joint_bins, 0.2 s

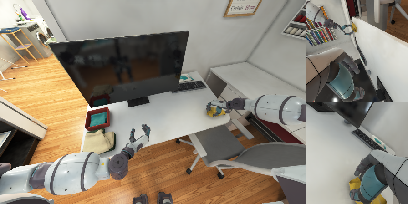R joints 79 74 -112 85 104 -15 -20, 598 -570 341, 0 0 -100, 95 31 0, 43, tips 21 26 153, 30 89 155, 6 90 154. L joints 39 52 -93 134 -47 -59 12, 429 61 446, 93 18 -33, -19 98 0, 46, tips 21 -25 153, 30 -91 155, 6 -92 155. Torso joints 569. Base. Head -5 48. Camera 105 -7 1072, 67 -6 -74, -9 -100 0

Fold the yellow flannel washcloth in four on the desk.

122 125 131 124 134 131 121 92 128 128 128 128 128 128 128 128 128 128 128 128 128 128 128 128 99 128 128 128 128 128 128 128 128 128 128 128 128 128 128 128
